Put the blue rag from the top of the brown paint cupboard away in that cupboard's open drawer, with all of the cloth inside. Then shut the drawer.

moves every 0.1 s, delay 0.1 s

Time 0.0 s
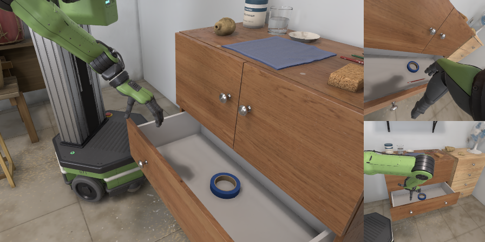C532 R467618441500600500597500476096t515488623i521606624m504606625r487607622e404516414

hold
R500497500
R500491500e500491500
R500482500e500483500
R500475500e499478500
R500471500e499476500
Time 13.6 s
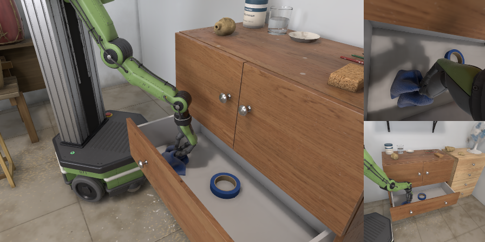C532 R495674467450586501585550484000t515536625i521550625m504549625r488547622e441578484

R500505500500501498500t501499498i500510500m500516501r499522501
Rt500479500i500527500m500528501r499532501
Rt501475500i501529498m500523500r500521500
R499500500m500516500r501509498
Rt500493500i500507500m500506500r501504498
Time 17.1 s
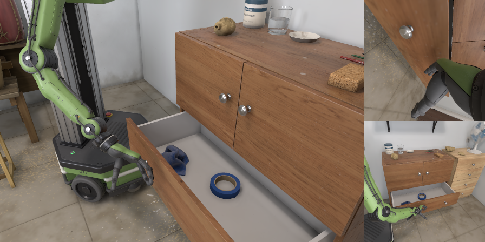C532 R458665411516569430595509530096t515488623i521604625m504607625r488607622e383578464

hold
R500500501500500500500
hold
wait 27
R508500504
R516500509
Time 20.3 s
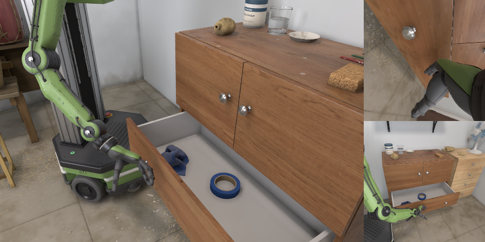C532 R459665412517569429595508530096t515488623i521604625m504607625r488607622e384578465

R521500512501500500500
R521499513
R522499514501501501500
R531498517501500501500
R542498522501500502500m503512496
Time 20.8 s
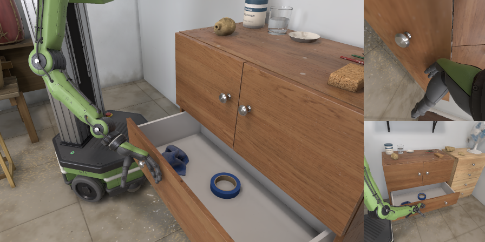C532 R466665417515570431595508529096t515488623i521604625m502596628r488607622e389581469

R549498525501500502500m503515495
R552498527502499503500m504517495
R553497527503499504500m504518494
R553496528503499504500m504517494
R552496527504499504500m504516494
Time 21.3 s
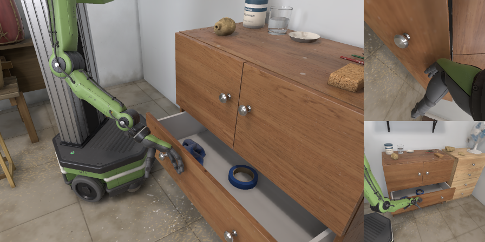C532 R490666431513575435595510530096t515488623i521604625m503603626r488607622e406585477

R550496526504499504500m504515495
R548495525504498503500
R543495522504498503500
R536496519504499502500
R529496515503499502500m501510496
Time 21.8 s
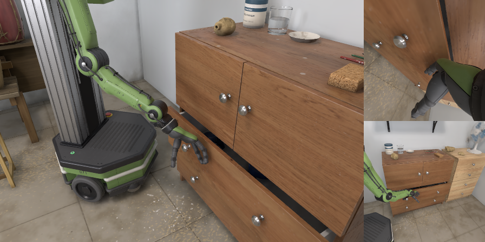C532 R509665442509580441594513532096t515488623i521604625m506608625r488607622e425583481

R524496511502499501500m500509496
R519495509501499501500m499508496
R515495507501499501500m499507497
Rm498507497
R511496502
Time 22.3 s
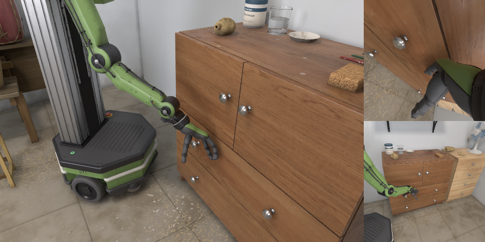C532 R514665446508582443593514533096t515488623i521604625m504605626r488607622e431581483

hold
hold
Rm502515494
Rm502516494
R504495495498499500500m503518493
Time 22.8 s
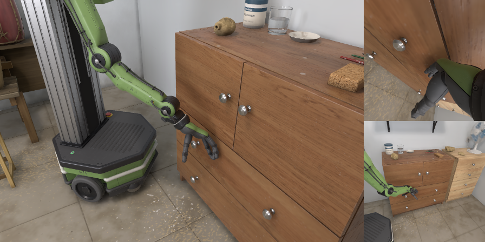C532 R514666447509582444594513533096t515488623i521604625m502601626r488607622e431582483

R494496489497499500500m503519493
R480496482495500499500m504518493
R466497476494501498500
R457501473494501498500m500496502
R458501473495501498500m498489505
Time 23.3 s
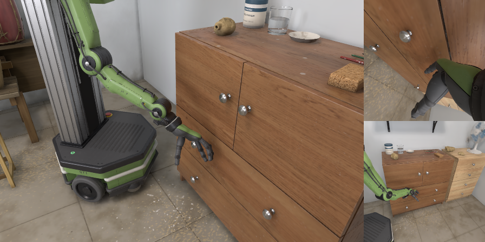C532 R504665439511578438594512532096t515488623i521604625m506619620r488607622e418584480

R464501478496501498500m498488505
R473500483497500498500
R485500490498500499500
hold
R500500499
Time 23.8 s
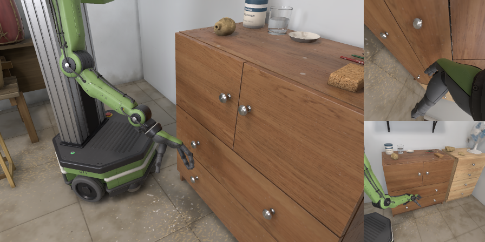C532 R491665431512575435595511530096t515488623i521604625m504607625r488607622e407585477

R501500500
hold
hold
hold
hold
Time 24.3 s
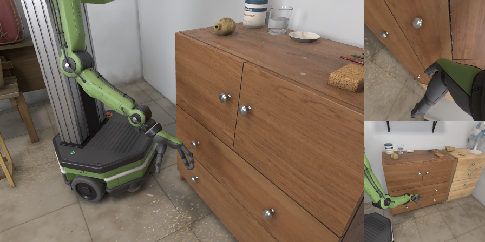C532 R492665431512575434595511530096t515488623i521604625m504607625r488607622e407585477

hold
hold
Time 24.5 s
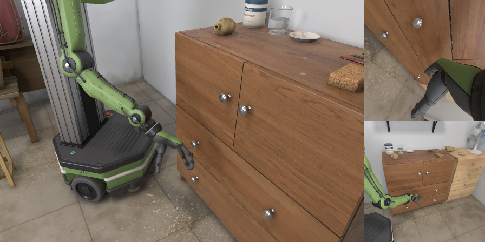C532 R492665431512575434595511530096t515488623i521604625m504607625r488607622e407585477

hold
hold
hold
hold
hold
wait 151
done
